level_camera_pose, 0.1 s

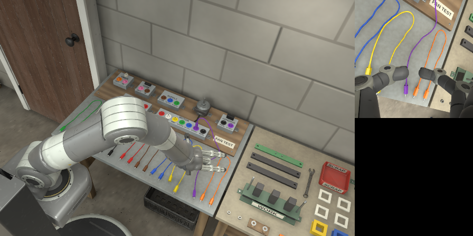R 149 1165 711, 31 88 36, 95 -29 -11, 17, tips 0 -21 158, 30 125 157, 0 19 160, -30 121 160. Base. Camera 1289, 5 77 64, 100 -6 0
R537791428531588536595471489017t500500500i500500500m500500500r500500500 B500500500

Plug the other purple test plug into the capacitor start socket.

R538793424528591530596473492017i500501500m500501500r500504497
